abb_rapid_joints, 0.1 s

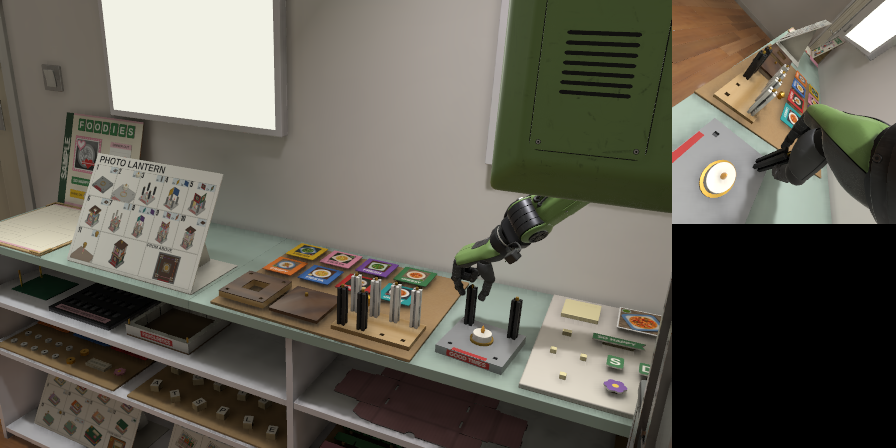R joints -43 55 84 -12 55, 240 -535 96, -2 -19 -98, 99 -16 1, 15, tips 14 26 124, 15 68 126, 7 44 72, -10 40 65. Torso joints 864. Base. Camera 29 648 685, 38 -86 -35, -91 -41 1
MoveAbsJ [-43.3,55.1,84.1,-11.7,54.7], vmax, fine, tool0;
g_MoveTo 15.4;
Set_thumb [14.4,25.8,124.2];
Set_index [14.5,68.3,125.9];
Set_middle [6.7,44.1,71.5];
Set_ring [-10.0,40.0,64.7];
Set_torso [863.6];
Set_base [0.0,0.0,0.0];

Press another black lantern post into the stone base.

MoveAbsJ [-44.0,56.1,85.2,-12.7,55.5], vmax, fine, tool0;
g_MoveTo 15.6;
Set_thumb [14.4,26.0,124.2];
Set_index [15.5,68.1,124.9];
Set_middle [5.9,44.1,72.4];
Set_ring [-10.0,40.6,65.8];
